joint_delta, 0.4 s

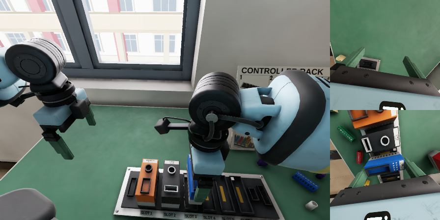R joints 129 7 -85 101 -83 94 -17, 415 44 109, -1 0 -100, 93 37 -1, 95. L joints -20 99 70 131 106 -98 -18, 365 360 143, 1 -1 -100, 93 36 0, 110. Torso joints 321. Base. Camera 220 37 435, 73 34 -60, 42 -91 0

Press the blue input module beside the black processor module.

R491492494494491491505490 L500499500500500500500500 B500500500
